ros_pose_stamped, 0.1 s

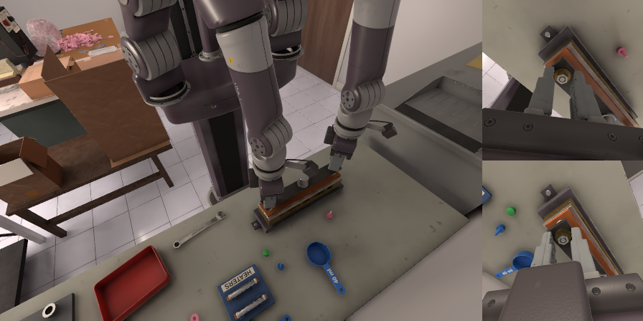R 390 -76 940, 0 0 -100, -91 42 0, 24. L 390 150 940, -2 1 -100, 62 -78 -2, 24. Base. Camera 632 -238 1436, -60 25 -76, 48 87 -9
right_pose: {position: {x: 0.3898, y: -0.0757, z: 0.9401}, orientation: {x: 0.537, y: -0.844, z: -0.001, w: 0.002}}
right_gripper: {position: 0.0241}
left_pose: {position: {x: 0.3904, y: 0.1502, z: 0.9396}, orientation: {x: -0.944, y: -0.329, z: 0.007, w: 0.006}}
left_gripper: {position: 0.0241}
base: {forward: 0.0000, left: 0.0000, turn_left: 0.000}

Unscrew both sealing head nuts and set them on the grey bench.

right_pose: {position: {x: 0.3901, y: -0.0748, z: 0.9393}, orientation: {x: 0.538, y: -0.843, z: -0.001, w: 0.002}}
right_gripper: {position: 0.0001}
left_pose: {position: {x: 0.3906, y: 0.1504, z: 0.9396}, orientation: {x: -0.943, y: -0.332, z: 0.006, w: 0.006}}
left_gripper: {position: 0.0001}
base: {forward: -0.0001, left: 0.0000, turn_left: 0.000}
